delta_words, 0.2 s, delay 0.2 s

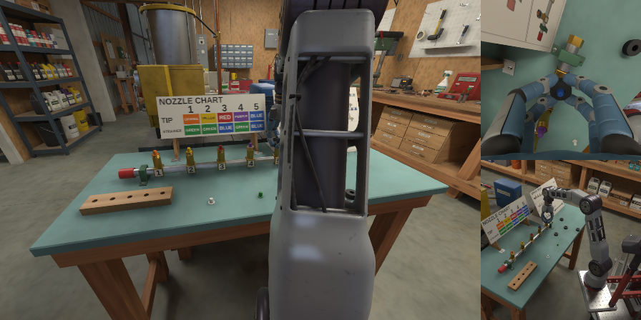R 145 268 653, -1 100 0, 58 0 -82, 6, tips 19 -11 145, 18 11 145, -18 12 145, -18 -12 145. Base. Head -47 27. Camera 366, 0 46 89, 100 0 0

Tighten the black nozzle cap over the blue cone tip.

R up 1 cw 30 close 6t499509496i500485493m500484492r500517492 B500500500
